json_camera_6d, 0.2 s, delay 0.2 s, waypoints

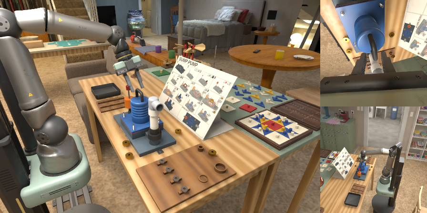R -98 -81 850, 36 91 19, 87 -40 30, 34. Base. Camera 542, -1 -88 -47
{"arm": {"position": [-0.098, -0.081, 0.850], "rotation": [-0.346, -0.058, 0.937, 0.868, -0.400, 0.296], "gripper": 0.034}, "base": [0.000, 0.000, 0.000]}

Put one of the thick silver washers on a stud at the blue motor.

{"arm": {"position": [-0.111, -0.061, 0.774], "rotation": [-0.181, -0.189, 0.965, 0.942, -0.314, 0.115], "gripper": 0.034}, "base": [0.000, 0.000, 0.000]}
